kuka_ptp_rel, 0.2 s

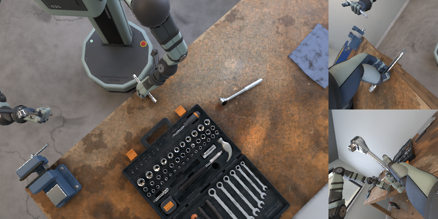R joints 69 42 91 83 -18 -60 8, 479 -35 171, -68 66 32, 68 73 -5, 0, tips 54 81 66, 19 36 48, 4 36 44, -10 35 41. L joints 140 19 -37 127 -49 -10 -84, 377 285 11, -1 -2 -100, -60 80 -1, 7, tips 13 -33 102, 17 -53 104, 3 -52 104, -10 -52 102. Torso joints 725. Camera 568 378 984, -11 -1 -99, -6 100 0

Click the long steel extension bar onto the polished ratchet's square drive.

R: PTP_REL {A1 0.01, A2 0.02, A3 -0.01, A4 0.05, A5 0.00, A6 0.02, A7 -0.01}
L: GRIP(0.0)
L: SET_thumb({thumb_x -1.4, thumb_y 7.8, thumb_z 2.5})
L: SET_index({index_x -0.5, index_y -5.9, index_z 1.9})
L: SET_middle({middle_x -0.2, middle_y -3.4, middle_z 0.9})
L: SET_ring({ring_x 0.0, ring_y -2.8, ring_z 0.1})
